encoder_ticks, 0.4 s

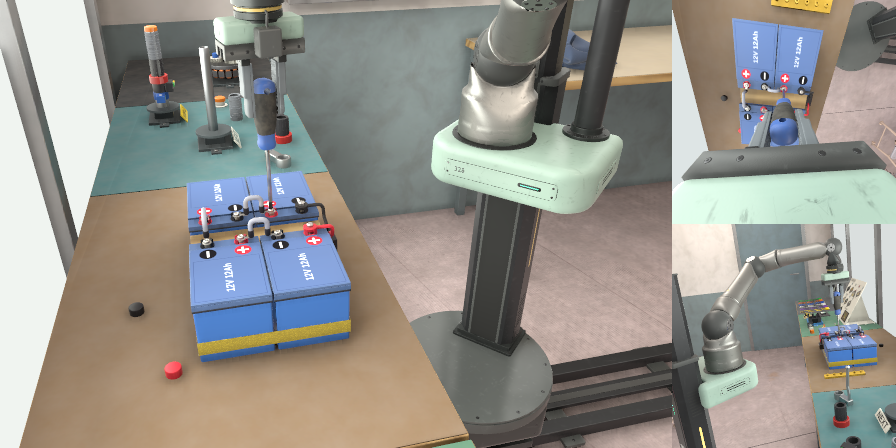R joints -32 61 -95 91 -119 -94 58, 540 -157 1044, 1 0 -100, -87 50 -1, 31. Torso joints 485. Camera 1133 392 1312, -70 -51 -50, -58 81 -1
1686,2742,962,3087,698,978,2708,31,485

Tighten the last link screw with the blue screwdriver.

1688,2747,951,3079,700,961,2723,25,485
